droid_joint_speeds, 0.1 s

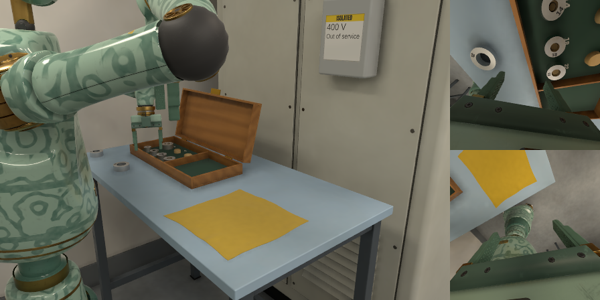R joints 112 45 -75 131 -108 127 -135, 308 -162 340, 0 0 -100, 0 -100 0, 110. L joints 48 84 -60 105 -112 86 70, 364 434 81, -4 -20 -98, 98 -22 1, 81. Torso joints 370. Base. Camera 139 -907 489, 35 88 -30, 93 -38 -1

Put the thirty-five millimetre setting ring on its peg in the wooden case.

[0.00, -0.01, 0.00, 0.00, 0.00, 0.00, 0.01, 0.00, -0.34, 0.76, -0.25, 0.94, -0.27, -0.72, 0.25, 0.27, 0.000, 0.000, 0.000, 0.00]
